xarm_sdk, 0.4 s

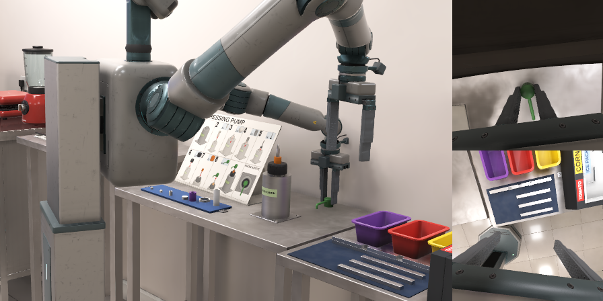R 479 -313 318, 0 0 -100, 0 -100 0, 128. L 796 244 25, 4 2 -100, 38 -92 0, 31. Base. Camera -384 -1582 602, 39 90 -19, 92 -39 3
right.set_servo_cartesian([479.0, -313.2, 317.8, -179.9, 0.1, 0.0])
right.set_gripper_position(850)
left.set_servo_cartesian([795.6, 243.9, 24.7, 179.9, -2.7, 22.6])
left.set_gripper_position(208)
base.move(0.0, 0.0, 0.0)

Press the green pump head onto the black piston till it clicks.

right.set_servo_cartesian([479.0, -313.1, 317.9, -180.0, 0.1, 0.0])
left.set_servo_cartesian([787.0, 242.1, 94.4, 179.9, -2.8, 22.1])
left.set_gripper_position(146)
base.move(0.1, -0.1, 0.0)
